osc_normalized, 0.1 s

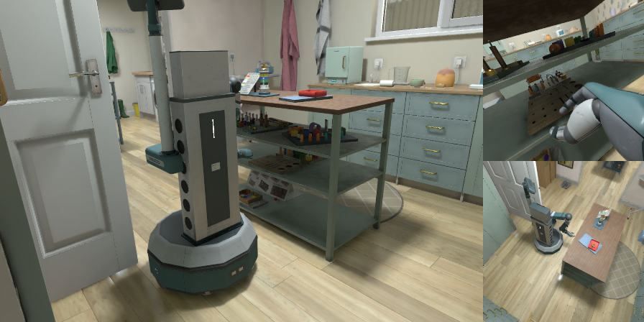R 130 -431 490, 62 -61 -50, -70 -71 0, 18, tips 15 24 125, 16 70 126, 6 44 74. Base. Camera -1261 772 1050, 73 -61 -30, -65 -76 -4

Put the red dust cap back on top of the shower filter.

[0.000, 0.000, -0.062, 0.000, 0.000, 0.000, 0.62, 0.000, 0.000, 0.000, 0.000, 0.000, 0.000, 0.000, 0.000, 0.000, 0.000, 0.000, 0.000]
